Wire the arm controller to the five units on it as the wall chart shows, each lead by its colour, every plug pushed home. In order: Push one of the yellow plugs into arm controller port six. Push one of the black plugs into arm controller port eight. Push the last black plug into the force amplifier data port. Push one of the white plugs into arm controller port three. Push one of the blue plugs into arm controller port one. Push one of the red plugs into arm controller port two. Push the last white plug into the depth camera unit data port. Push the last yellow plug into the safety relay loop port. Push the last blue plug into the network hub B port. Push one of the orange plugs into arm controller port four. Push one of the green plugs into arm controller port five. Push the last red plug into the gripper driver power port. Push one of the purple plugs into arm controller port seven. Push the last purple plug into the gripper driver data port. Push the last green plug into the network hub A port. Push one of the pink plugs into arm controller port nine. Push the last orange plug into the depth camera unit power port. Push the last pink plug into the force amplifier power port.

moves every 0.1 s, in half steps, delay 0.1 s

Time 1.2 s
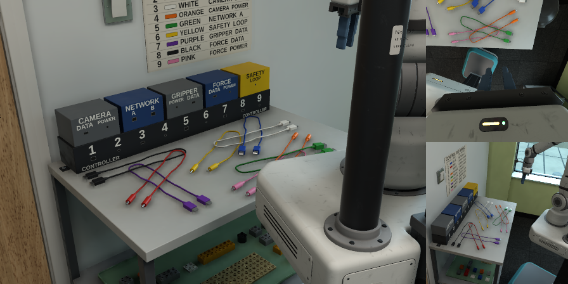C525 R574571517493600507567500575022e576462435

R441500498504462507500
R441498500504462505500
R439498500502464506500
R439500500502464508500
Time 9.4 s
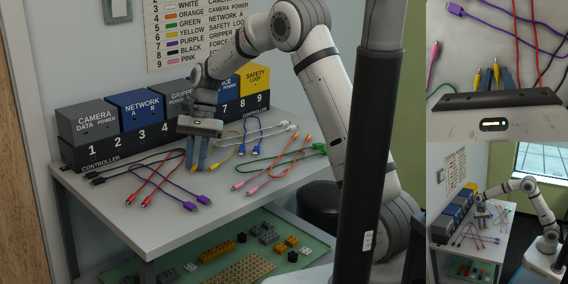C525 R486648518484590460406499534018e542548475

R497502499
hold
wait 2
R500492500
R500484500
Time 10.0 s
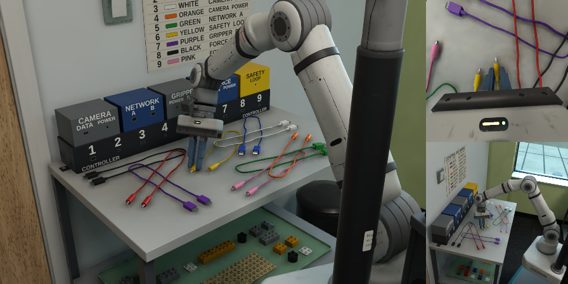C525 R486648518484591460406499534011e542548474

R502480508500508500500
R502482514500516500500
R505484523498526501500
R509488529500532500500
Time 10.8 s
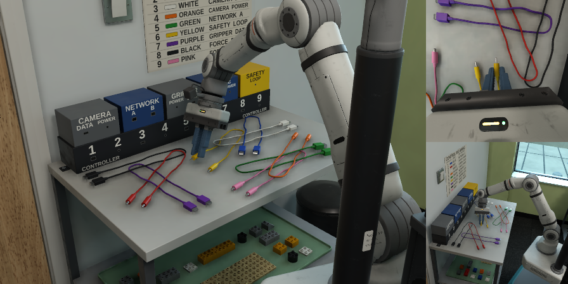C525 R488643526473590466421499561011e547546474

R511496534501538502500
R508496533500538500500
R508498533500538500500
R509500535500538500500
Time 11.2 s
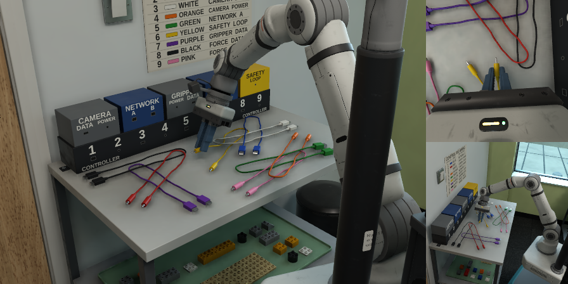C525 R490642533464590475440499580011e550545475

R511498534500538500500
R509498535500538500500
R508498533500538500500
R508498533500538500500
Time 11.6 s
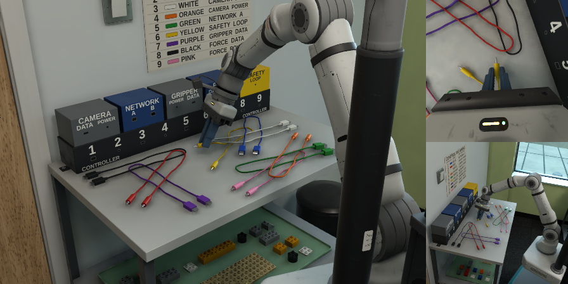C525 R492642540459590485465499594011e552545475

R509498535501538502500
R509498535503538501500
R509500535500538500500
R508500533500538500500
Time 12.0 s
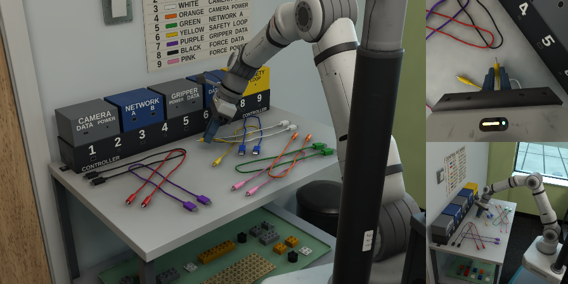C525 R494642548456590497492499600011e554544474

R509502535500538500500
R508500533500538500500
R509500535500538500500
R509500535500538500500
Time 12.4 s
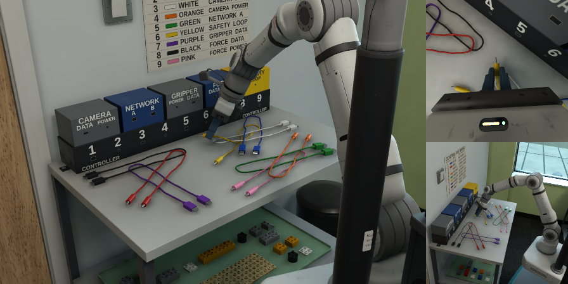C525 R496642555457590509520500598011e554544474

R509500535502538499500
R509500535502536499500
R508500533501536502500
R507502536501538502500
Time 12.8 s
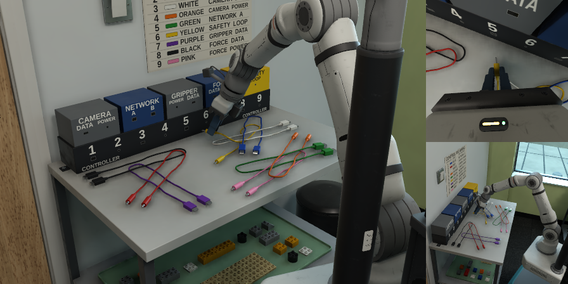C525 R498642562461590520545499589011e554544475

R507502536500538500500
R507500534500536500500
R505500530500532500500
R506500525502526499500
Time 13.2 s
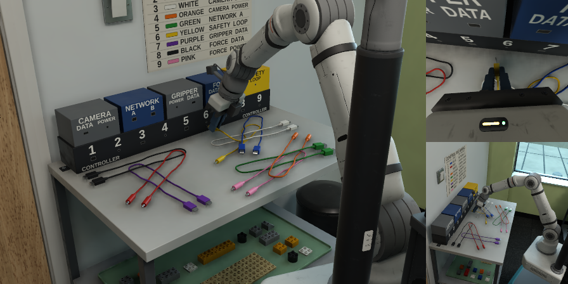C525 R499642569467590530567500574011e553546476

R502500520502518499500
R502498512500512500500
R500500506
hold
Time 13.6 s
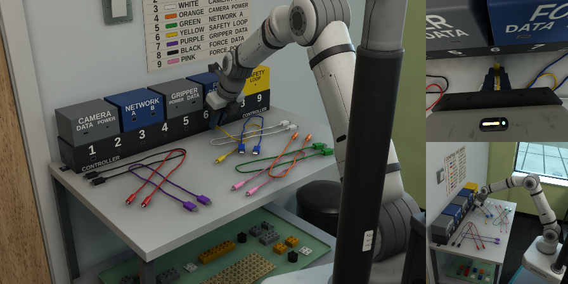C525 R500642574472590535578500563011e551547478

hold
hold
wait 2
R497498503
R494498508498502501500
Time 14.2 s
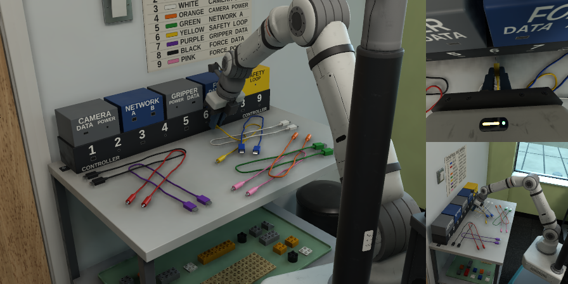C525 R500643574472590535578500563011e551547478

R492500509
R492500509
R492500509
R492498509
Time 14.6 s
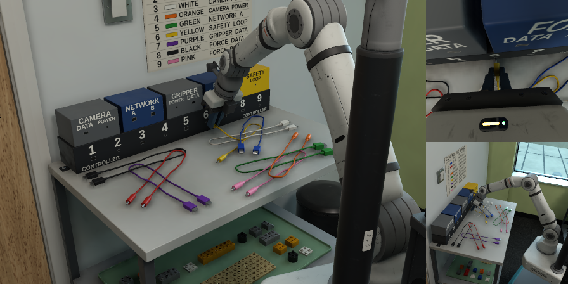C525 R498643576472590534578501562011e550548480

R493498511
R491500511
R492500513
R492500513
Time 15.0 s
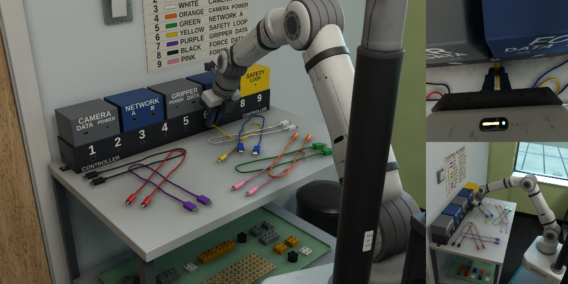C525 R497643577472590533578501562011e550549481

R488500516
R490500514
R493500511
hold
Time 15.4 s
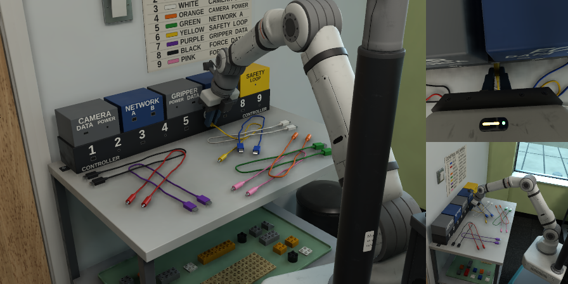C525 R496643578473591533578501563011e549551482

hold
hold
R495500506503500501500
R500500500500500500514
R500500500500500500512
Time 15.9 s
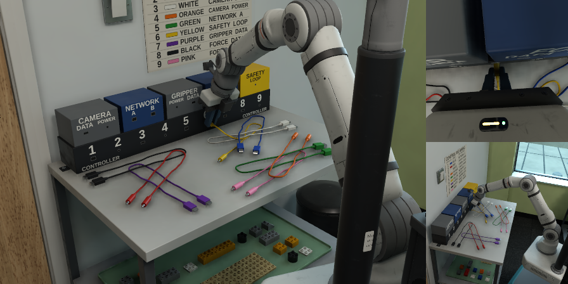C525 R496642578473591533578501563011e549550482

hold
hold
R501498497
R503488497
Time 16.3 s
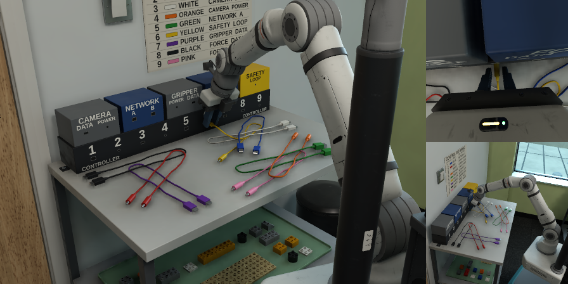C525 R496643578473591533578501563023e549550482

R502478493
R494474487500494500500
R482478476500486500505
R466484460500478500500
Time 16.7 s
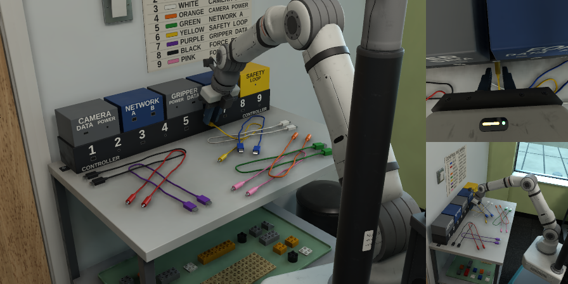C525 R496639577472591532577501564023e550549480

R455486445500470500500
R446488437500464500500
R442492437500462500500
R442494437500460500500
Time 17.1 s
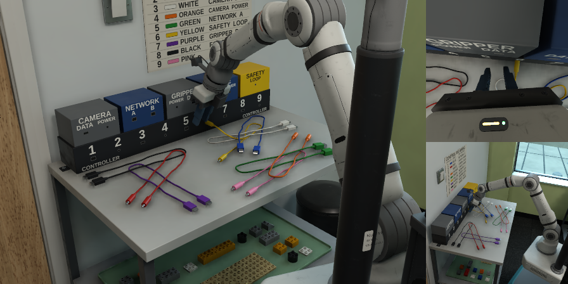C525 R488636566467590526563501578028e548546475

R441496435500460500500
R441498435500460500500
R440500435500462500500
R440500437498462501500
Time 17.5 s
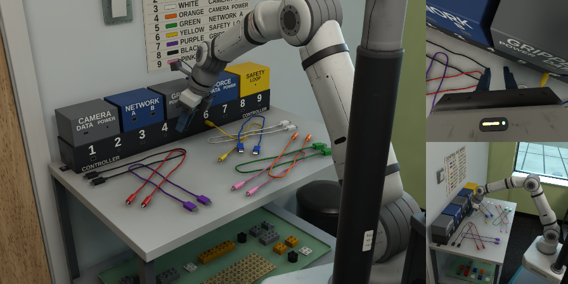C525 R475635553461591516538500592028e546545472

R440500437498462501500
R442500437500460500500
R441500435501460502500
R440502437501462502500
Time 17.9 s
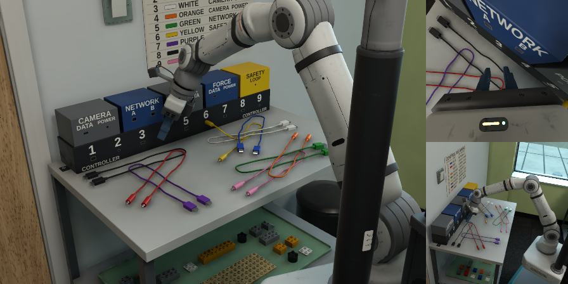C525 R463635540458591505511500599028e541546469

R440502437500462500500
R440502437500462500500
R440502437498460501500
R440504437498460501500
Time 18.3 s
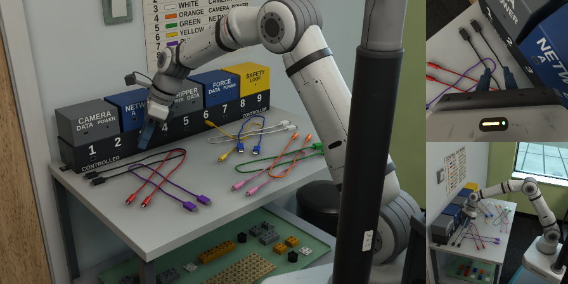C525 R449636525458590492480500598028e533548468

R440504437500462500500
R442506437500462500500
R443506439500462500500
R449508447500468500500
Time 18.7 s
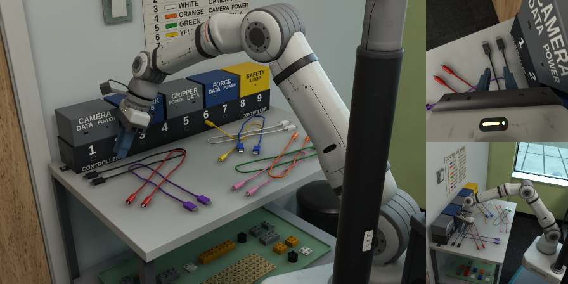C525 R438637513462591482456500590028e527551467

R459508456501474502500
R472508471499482503500
R482508483498488501500
R493504492
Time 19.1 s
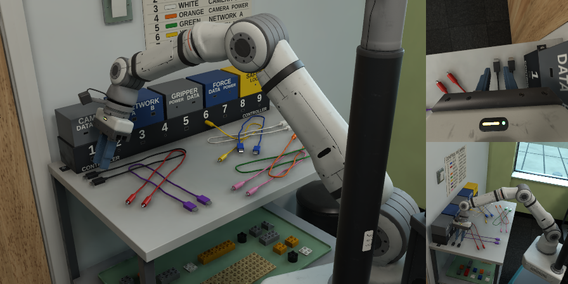C525 R429639504466590474439499579028e521556466

hold
hold
hold
R500510500
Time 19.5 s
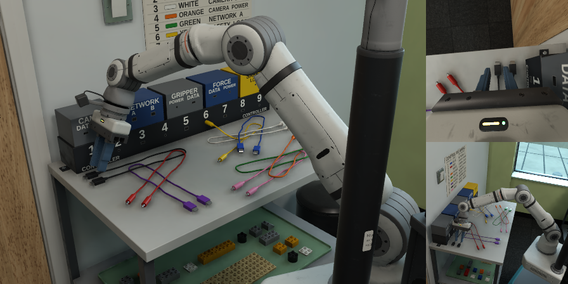C525 R428639503466590473437500578028e520556467

R501520502
R499530503
R501532502502502499500
R501528502
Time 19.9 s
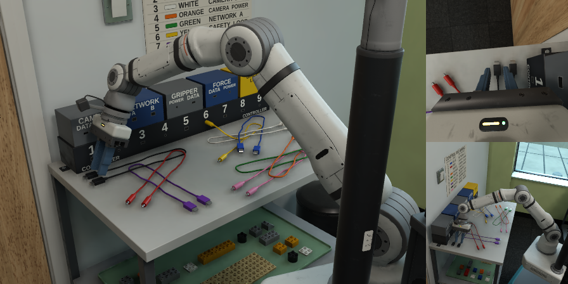C525 R428644503466590473438500578028e518558467

R500522500
R500516500
R500510500
hold
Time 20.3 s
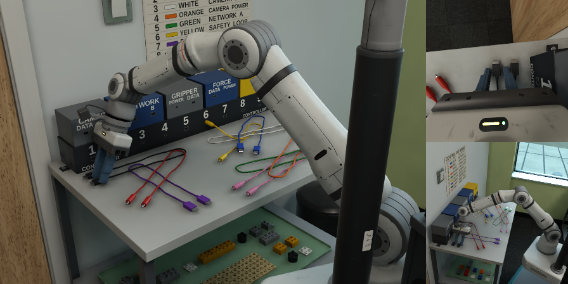C525 R428648503466591474438499579028e518559468

hold
R500500500500500500472
hold
hold
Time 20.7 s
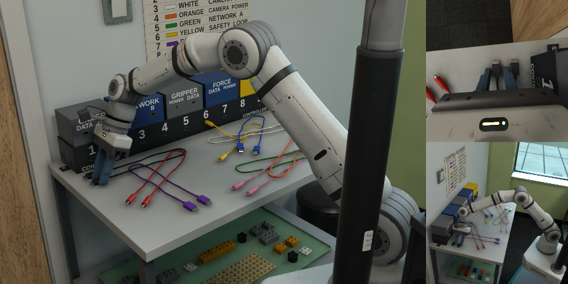C525 R428648503466591474438499579024e518559468

hold
hold
hold
hold
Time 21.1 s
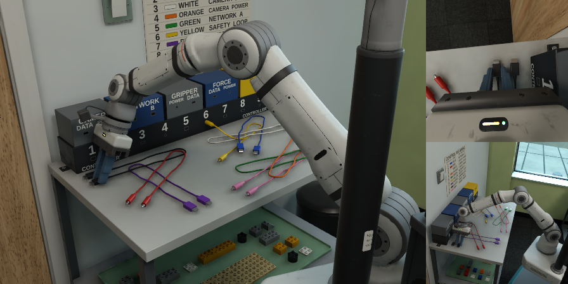C525 R428648503466591474438499579017e518559468

hold
R500486500
R501470502
R506444506500502500500
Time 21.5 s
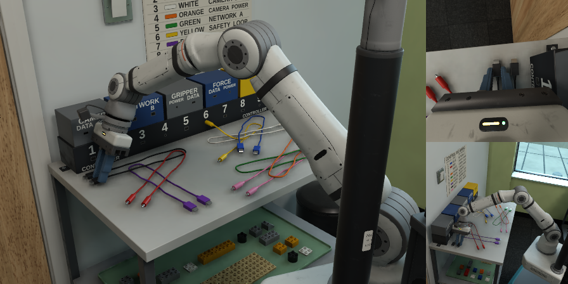C525 R428647503466591474438499579017e518559468

R512424513500504500500
R524408524500510500500
R534406535500516500500
R547412544500520500500
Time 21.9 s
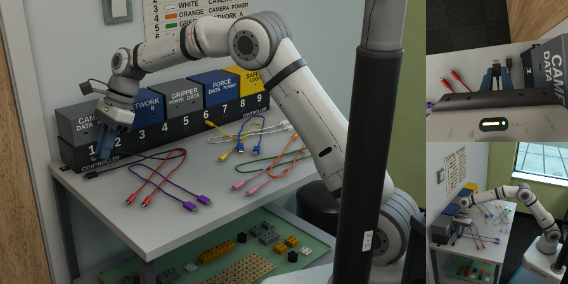C525 R431631507465591476442499582017e522554466

R556422549500524500500
R564434557500530500500
R572448561500534500500
R575462564500536500500
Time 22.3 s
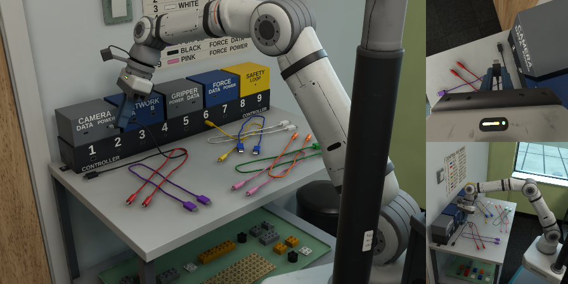C525 R443615518461590483459499591017e532547465

R576474562500538500500
R574484560500538500500
R573490559500538500500
R573496557500538500500
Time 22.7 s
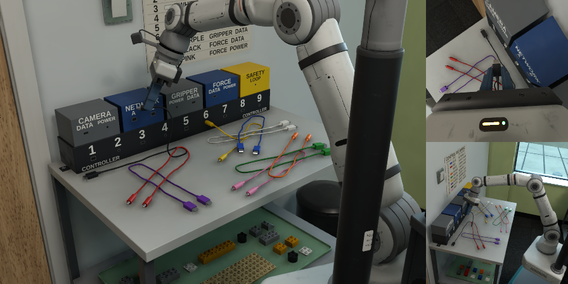C525 R461610533457590495489500599017e545542464

R571500553500538500500
R571502551500538500500
R571504553500538500500
R571506553500538500500
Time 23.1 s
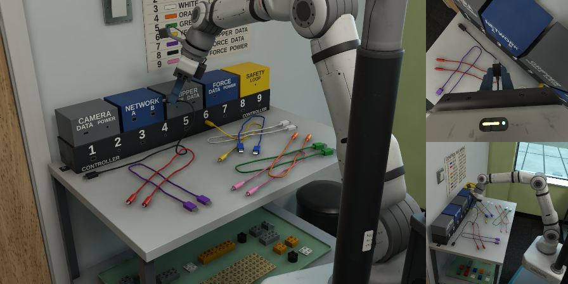C525 R474610542457590505513500599017e550540463

R573508552500538500500
R575508552502538499500
R576508554502538499500
R578512555500538500500
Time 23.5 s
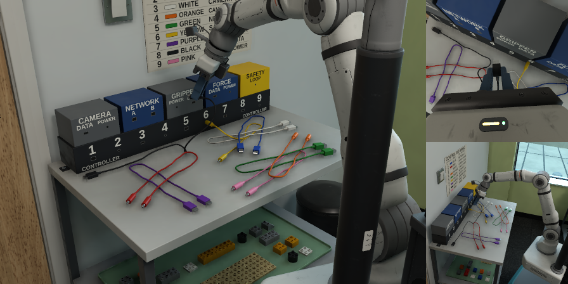C525 R490612553459590517539500592017e555538463

R581518558500538500500
R585522561500538500500
R585526563502536499500
R583534568502532499500
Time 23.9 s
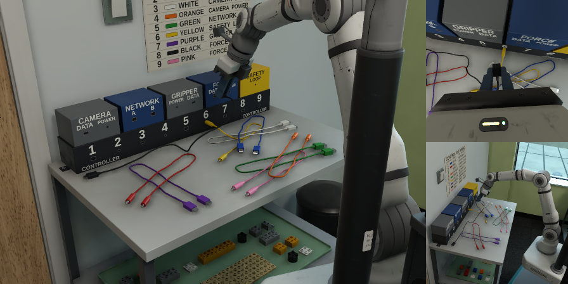C525 R507616566465590527563501578017e559538465

R579540569502526499500
R571548572500522500500
R563554572500516500500
R547560575500510500500
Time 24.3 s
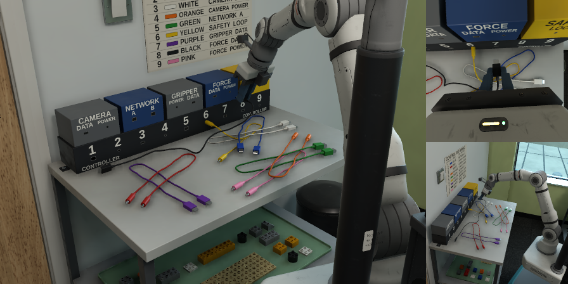C525 R523625580471590533576501565017e562542473

R533566571502506499500
R516562562
R503552549
R498536534
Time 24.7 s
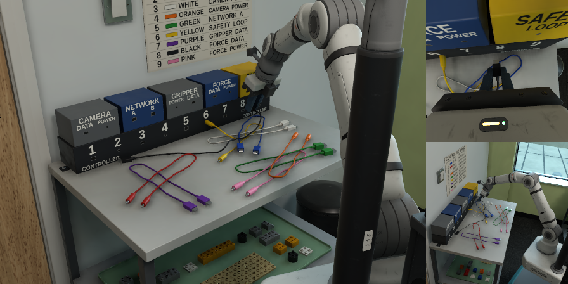C525 R529638595472590535578500562017e563551487

R498524520
R499510509
hold
hold
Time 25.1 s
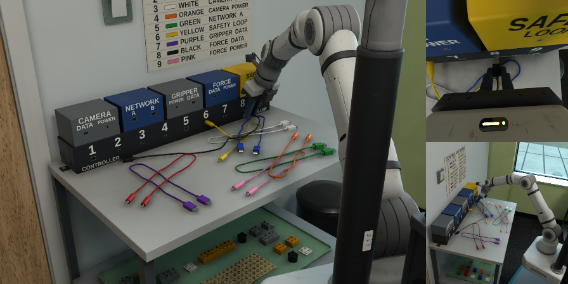C525 R528642599472589535578500562017e562555492

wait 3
R497498503
R495498506498500501500
R494500508
R494500508
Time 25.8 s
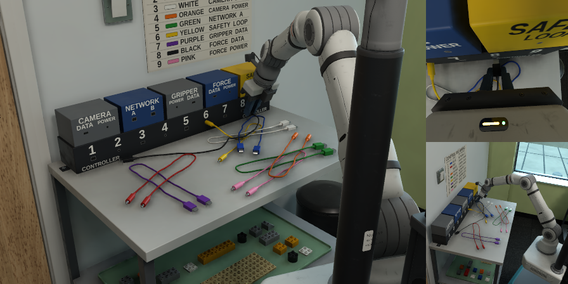C525 R528642599472590535578500562017e562556493

R494498508
R494500508
R494500508
R492500509
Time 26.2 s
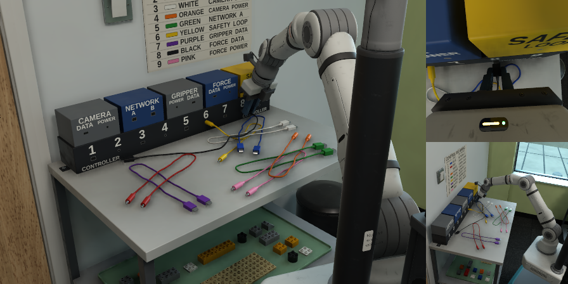C525 R527642601472590534578501562017e561558495

R491500511
R490500514
R488500514
R489500512
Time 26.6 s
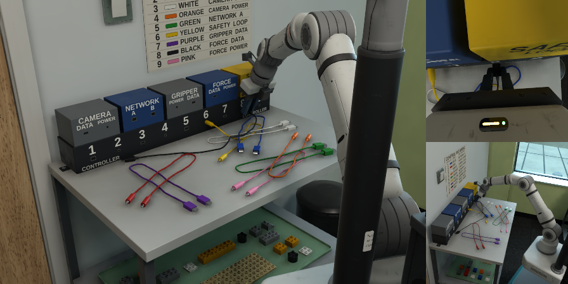C525 R526642602472590533578501562017e560559496

R489500512
hold
R499502503503500501500
hold
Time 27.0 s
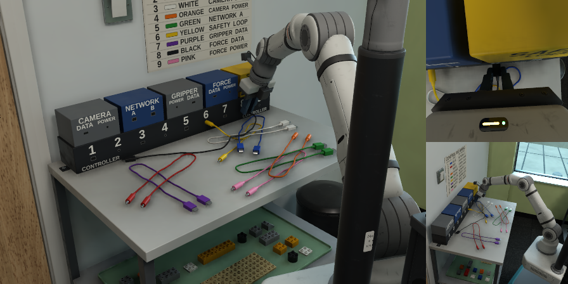C525 R526642602473591533578501562017e560559496

hold
hold
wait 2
R495500506503500501500
R493500511
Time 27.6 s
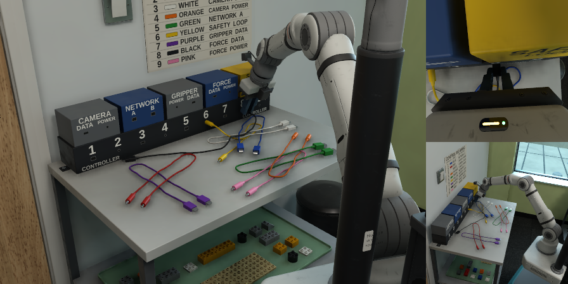C525 R526642602472590534578501562017e560559496

hold
hold
R494500506
R497500503503500501515
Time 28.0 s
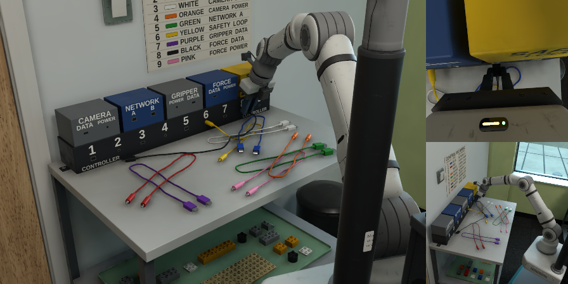C525 R526642602473590533578501562017e560559496

R499500503503498501511
hold
hold
hold
